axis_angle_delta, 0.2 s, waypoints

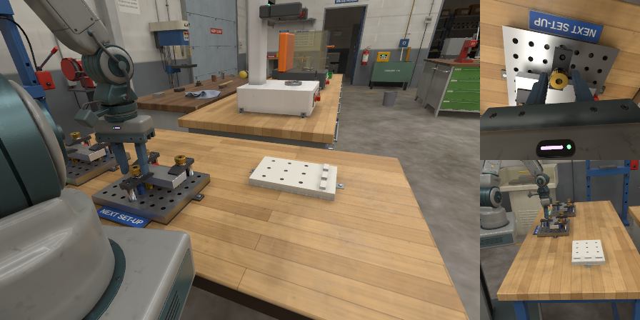R 369 75 95, 0 0 -100, -1 100 0, 38. Base. Camera -71 -238 342, 89 13 -44, 13 -99 -3

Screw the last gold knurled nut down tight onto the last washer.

position: 0.0 -0.1 0.0; rotation: 0.09 -0.02 1.00 3.2
base: 0.0 0.0 0.0
